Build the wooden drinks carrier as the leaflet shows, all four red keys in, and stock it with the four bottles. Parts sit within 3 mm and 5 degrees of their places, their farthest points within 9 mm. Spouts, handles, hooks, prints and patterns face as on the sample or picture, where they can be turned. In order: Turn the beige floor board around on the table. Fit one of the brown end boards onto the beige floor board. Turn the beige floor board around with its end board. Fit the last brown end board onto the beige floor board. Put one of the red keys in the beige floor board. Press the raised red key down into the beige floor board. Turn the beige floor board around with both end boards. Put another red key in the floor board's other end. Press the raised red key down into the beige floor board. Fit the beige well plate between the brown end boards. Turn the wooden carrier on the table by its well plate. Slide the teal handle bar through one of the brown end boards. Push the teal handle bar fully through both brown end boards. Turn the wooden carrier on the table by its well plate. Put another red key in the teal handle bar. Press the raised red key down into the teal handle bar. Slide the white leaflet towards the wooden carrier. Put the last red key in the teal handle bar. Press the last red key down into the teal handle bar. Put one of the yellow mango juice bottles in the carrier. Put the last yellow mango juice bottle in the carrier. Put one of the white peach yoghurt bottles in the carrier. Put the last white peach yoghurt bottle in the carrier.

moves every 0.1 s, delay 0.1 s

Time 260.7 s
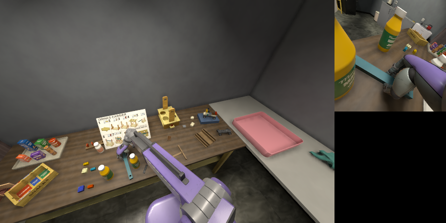C542 R414721353509598485413500451020t515528622i524564623m507564622r492530574l483531565e449664360

R501478500r500499496l501499496
R501468500
R501463500r500499496l500500498
R501466499
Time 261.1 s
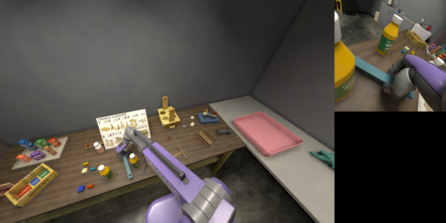C542 R414714354509598485413500451021t515528622i524564623m506564622r492529570l484530560e449658360

R501474499t503519493i498490498m500491497r500499496l500501499
R501485500t503522492i498489497m500490496r500500496l500501499
Rt503524491i498487497m500489496l500501499
R501498500r500500497
